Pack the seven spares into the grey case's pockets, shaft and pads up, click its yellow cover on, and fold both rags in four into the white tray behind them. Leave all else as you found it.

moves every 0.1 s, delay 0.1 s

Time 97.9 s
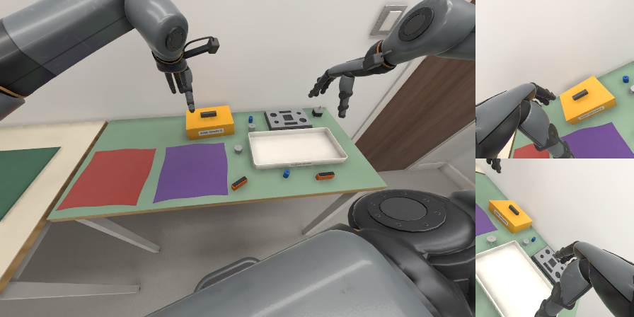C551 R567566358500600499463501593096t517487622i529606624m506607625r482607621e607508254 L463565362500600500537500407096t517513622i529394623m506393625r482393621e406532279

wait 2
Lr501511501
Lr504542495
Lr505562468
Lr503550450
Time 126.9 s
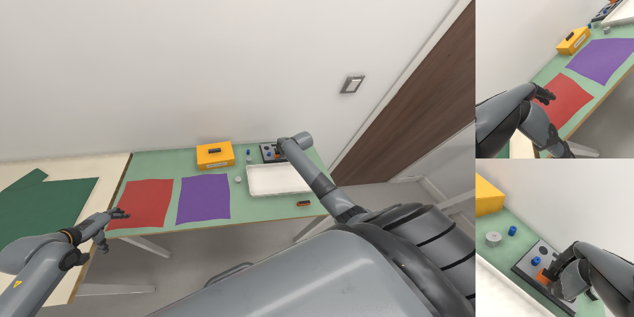C551 R559665396500600502485498599011t516532623i525559625m506559624r486542556e582612283 L390652290500600500492500400096t517513622i529394623m506393625r487459567e397590179

R507513509501502500500
R503509503
hold
hold
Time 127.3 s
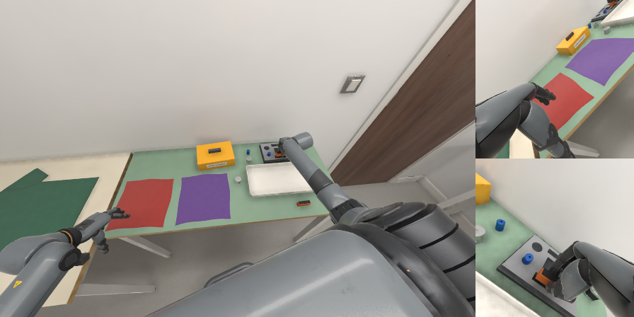C551 R562670400500600503487497599011t516532623i525559625m506559624r486542556e580611287 L390652290500600500492500400096t517513622i529394623m506393625r487459567e397590179

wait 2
R499501500
R499503501501501500500
R499504501501502500500
R499505501
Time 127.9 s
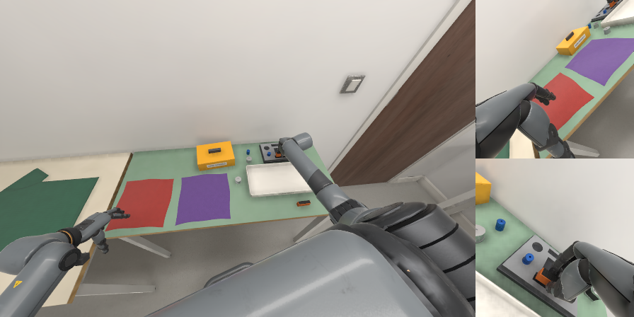C551 R562670400500600503488497599011t516532623i525559625m506559624r486542556e579612287 L390652290500600500492500400096t517513622i529394623m506393625r487459567e397590179

R500505501
R500505500
R500505500
R500505500
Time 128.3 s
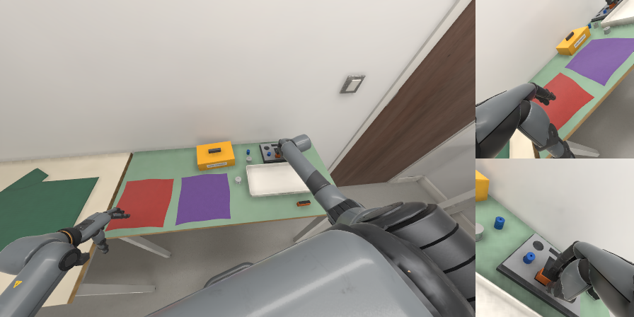C551 R562673401500600504489496599011t516532623i525559625m506559624r486542556e578612287 L390652290500600500492500400096t517513622i529394623m506393625r487459567e397590179

R500505500
R500505500
R500504499
R500500500
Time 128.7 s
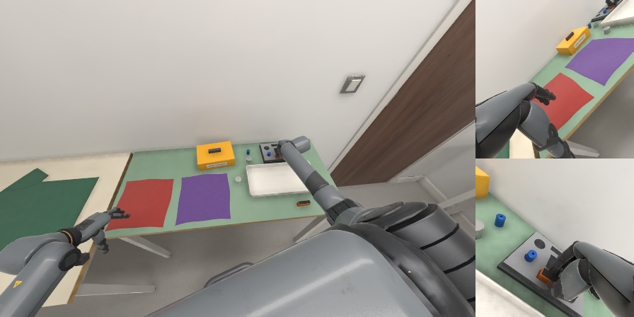C551 R562675401500600504489496599011t516532623i525559625m506559624r486542556e577612288 L390652290500600500492500400096t517513622i529394623m506393625r487459567e397590179

R500500500
hold
hold
hold
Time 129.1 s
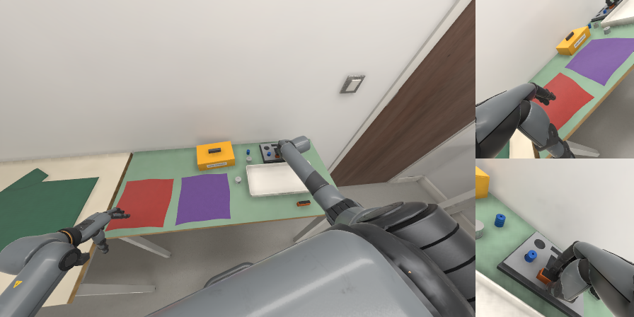C551 R562675401500600504489496599011t516532623i525559625m506560624r486542556e577612288 L390652290500600500492500400096t517513622i529394623m506393625r487459567e397590179

hold
Rt502515496i499491497m500494498
R500500499t501506499i500496499m500498499
Rt500499500i500501500m500501500
Ri500501500
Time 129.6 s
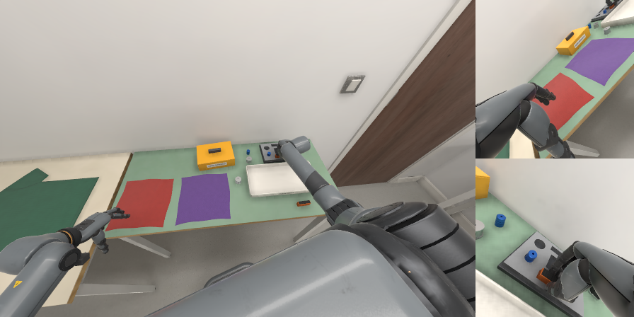C551 R562675401500600504489496599012t516531624i525559625m506560624r486542556e577612288 L390652290500600500492500400096t517513622i529394623m506393625r487459567e397590179

R500500500t500498500i500502500m500501500
Rt500498500i500502500m500502500
Rt500495500i501506500m500505500r500500501
Rt500495500r500499505
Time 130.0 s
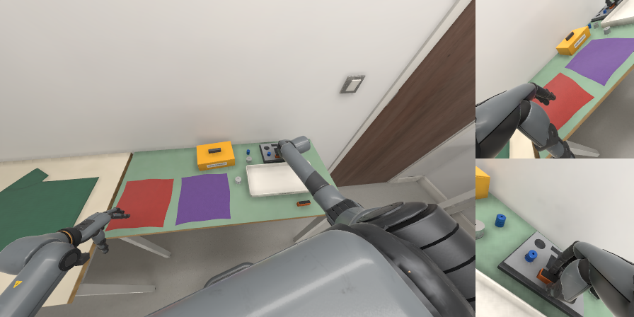C551 R562675401500600504489496599016t516530623i525562625m506562624r486542556e577612288 L390652290500600500492500400096t517513622i529394623m506393625r487459567e397590179

Rt501497500r500497506
Rt501500500r500498507
Rm500501500r500499505
Rt500501500
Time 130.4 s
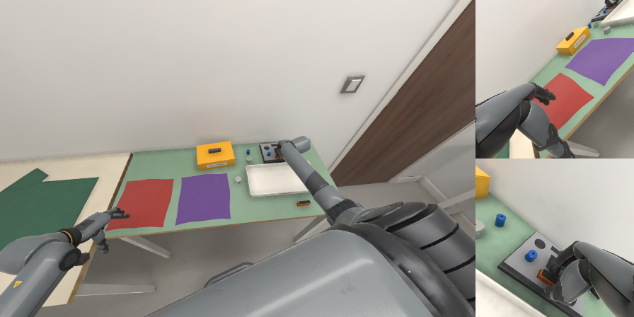C551 R562675401500600504489496599025t517526623i525567625m506566625r487540564e577612288 L390652290500600500492500400096t517513622i529394623m506393625r487459567e397590179

R500498500t500499500i500502499m500502500r500500502
R496490497500499500500t500493500i501507499m500507500
R490481493500497500500t500491500i501510500m500510500
R477480486500491500500
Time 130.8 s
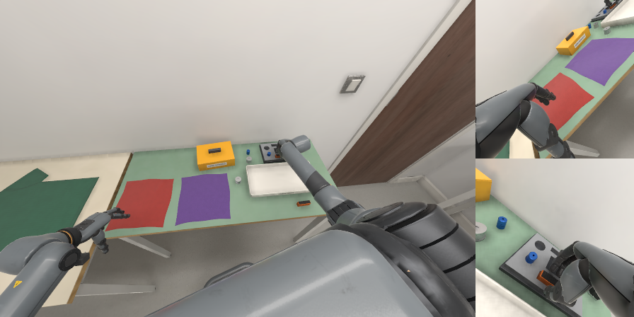C551 R560672399500600504488496599033t517522623i526571624m506571625r487540566e578612287 L390652290500600500492500400096t517513622i529394623m506393625r487459567e397590179

R464485477499486500500t500496500
R456491472499484499500i500501500m500501500
R453497471499483499500
R452500470499482500500
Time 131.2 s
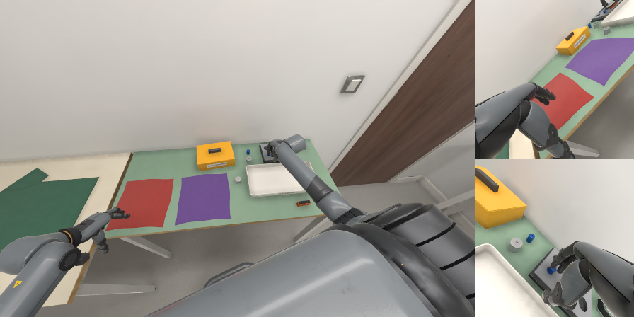C551 R544666389500600504468497595044t517517623i526577625m506577625r487540566e581613282 L390652290500600500492500400096t517513622i529394623m506393625r487459567e397590179

R453500470498483500500
R453501470498483500500
R452501471499482500500
R453501470499482500500
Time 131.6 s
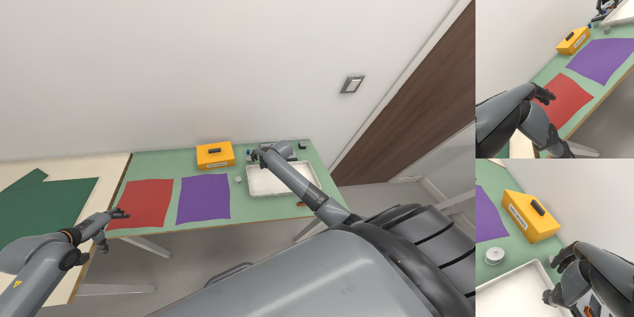C551 R526666378500600502447498585044t517517623i526577625m506577625r487540566e581615278 L390652290500600500492500400096t517513622i529394623m506393625r487459567e397590179

R453502471498483500500
R458505474498485500500
R465509478499487500500
R476513485499491500500
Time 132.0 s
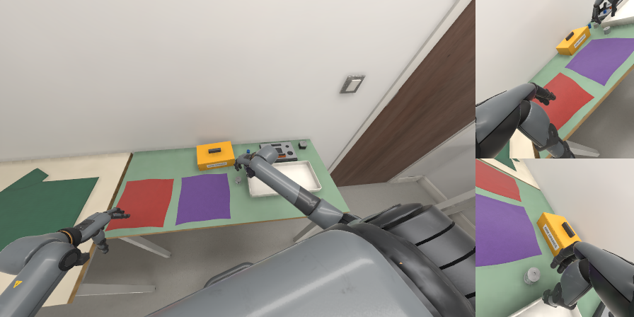C551 R505668364501600500426500567044t517517623i526577625m506577625r487540566e579616278 L390652290500600500492500400096t517513622i529394623m506393625r487459567e397590179

R488514492500495501500
R495509497500498501500
hold
hold
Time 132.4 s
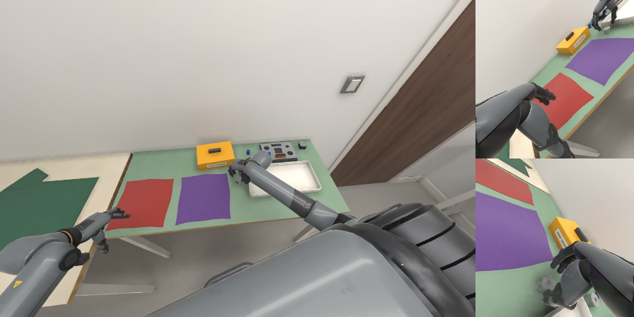C551 R500672360500600500422500562044t517517623i526577625m506577625r487540566e576616279 L390652290500600500492500400096t517513622i529394623m506393625r487459567e397590179

hold
R501505500
R502509500
R501511500
R501511500t500503500i500497500m500497500
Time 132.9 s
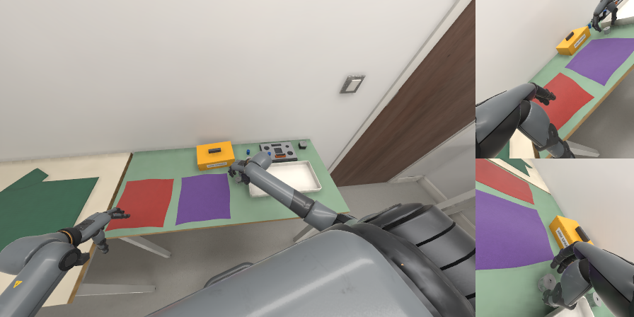C551 R500674360500600500422500562044t517517623i526577625m506577625r487540566e576617279 L390652290500600500492500400096t517513622i529394623m506393625r487459567e397590179

R500509500t500509500i499491500m500492500
R500506500t500512500i499488500m500488500
Rt500511500i499489500m500489500
Rt500503499i500497499m500498499
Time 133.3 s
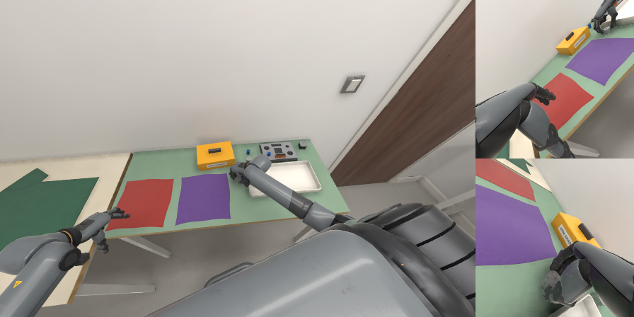C551 R500678360500600500422500562033t517522624i526571625m506572625r487540566e575617279 L390652290500600500492500400096t517513622i529394623m506393625r487459567e397590179

R500500500t501508497i500496498m500498498r500501498
Rt502515495i499493497m500496497r500500497
Rm500495498r500500497
Rt501513497i499491498m500494498r500500497
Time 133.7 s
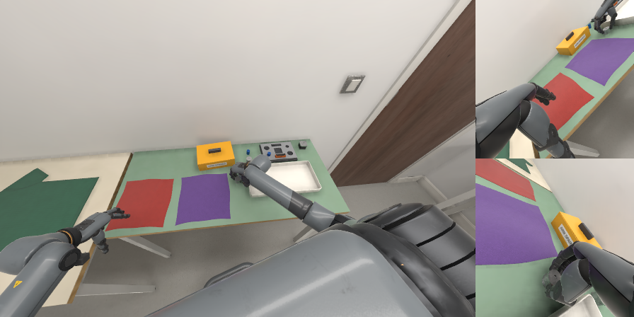C551 R500678360500600500422500562022t517528622i525567624m506566624r487540565e575617278 L390652290500600500492500400096t517513622i529394623m506393625r487459567e397590179

Rt501509498i499492498m500496499r500500497
Rr500500497
Rt501510498r500500497
hold
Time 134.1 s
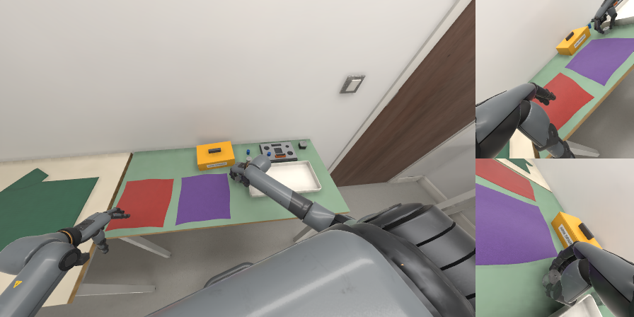C551 R500678360500600500422500562022t517528623i525567624m506566624r487540561e575617279 L390652290500600500492500400096t517513622i529394623m506393625r487459567e397590179

R500498500r500501498
R501488501
R504478504499502500500
R511472513500507500500r500501499
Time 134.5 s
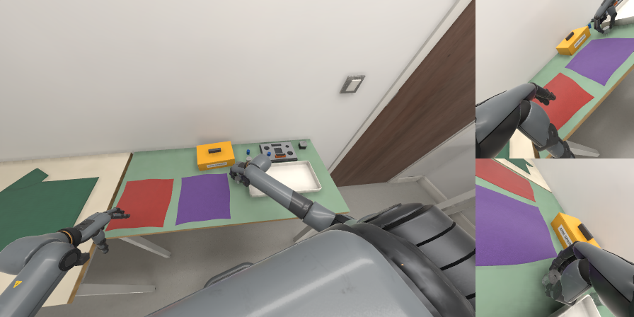C551 R500676361500600500422500562022t517528623i525567624m506566624r487541558e576617279 L390652290500600500492500400096t517513622i529394623m506393625r487459567e397590179

R517471522500512500500
R522479528500515500500
R525488532501517500500
R526495533501518500500t501511497r500501499
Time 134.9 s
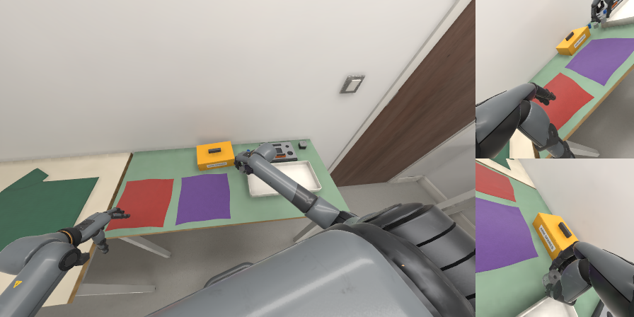C551 R507665369500600500432500574022t517528623i525567624m506566624r487542557e577616281 L390652290500600500492500400096t517513622i529394623m506393625r487459567e397590179

R526498533501518500500
R526500532501517500500t502513497i499491498m500495499
R526500532501518500500t502515496i499490498m500494498
R525500532501518500500t502516495i499490497
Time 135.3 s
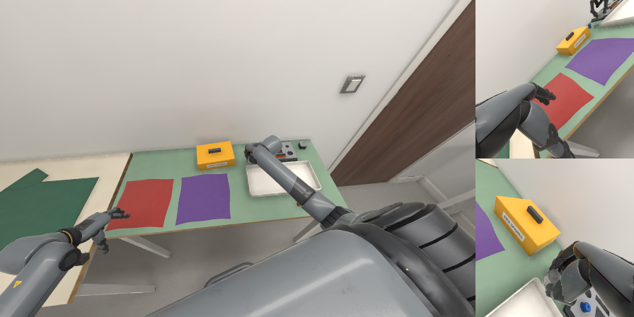C551 R518664384500600501455499589022t517528623i525567624m506566624r486543556e573616284 L390652290500600500492500400096t517513622i529394623m506393625r487459567e397590179

R526500533501518500500t502517495i499488497m500492497
R526500532501518500500
R526500532502518499500
R525501532502517499500
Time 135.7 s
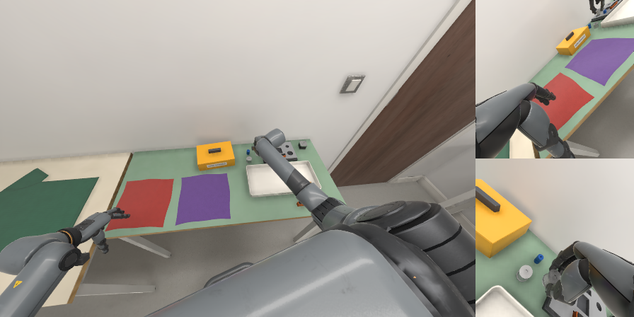C551 R530664398499600501481499598021t517529623i525566625m506565624r486543556e568614291 L390652290500600500492500400096t517513622i529394623m506393625r487459567e397590179

R524503531501517500500
R522506529501516500500
R518509524501513499500
R512511515501508499500
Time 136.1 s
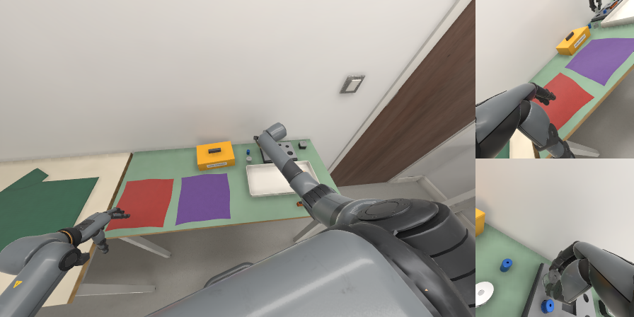C551 R540666412500600502506498600021t517529623i525566625m506565624r486543556e561610300 L390652290500600500492500400096t517513622i529394623m506393625r487459567e397590179

R507512508501504500500
R503509503501502500500
Rt501511498i499491498m500496499
hold
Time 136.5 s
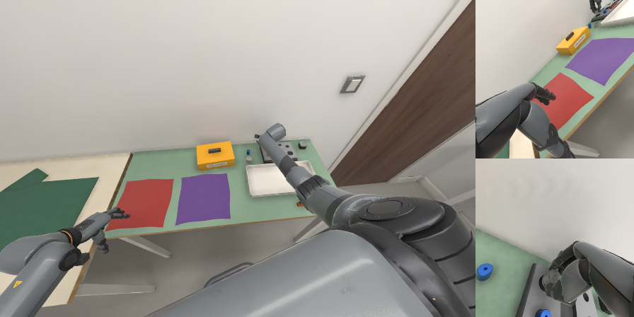C551 R544670417500600503514497599021t517529623i525566625m506565624r486543556e558607304 L390652290500600500492500400096t517513622i529394623m506393625r487459567e397590179

hold
Rt502512497
R501502499
R501503499
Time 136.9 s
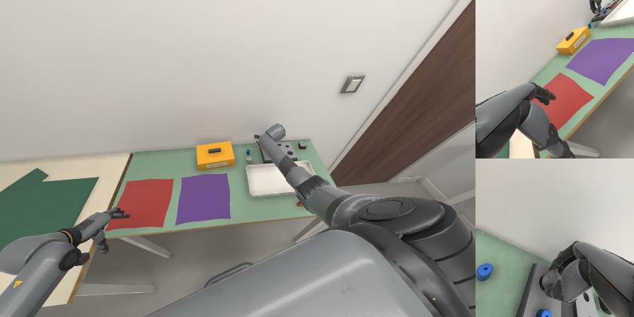C551 R544670417501600503514497599022t516528623i525566625m506565624r486543556e558608304 L390652290500600500492500400096t517513622i529394623m506393625r487459567e397590179

R501504499
R500503500
R500504500
R500505500
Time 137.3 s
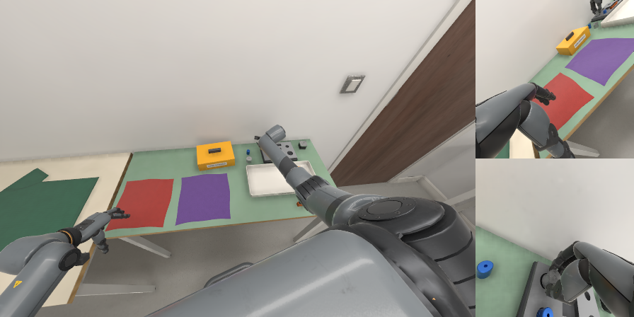C551 R544672416501600503514497599021t517528623i525566625m506565624r486543556e557608304 L390652290500600500492500400096t517513622i529394623m506393625r487459567e397590179

R500505500
R500505500
R500504500500500501500
R500503500
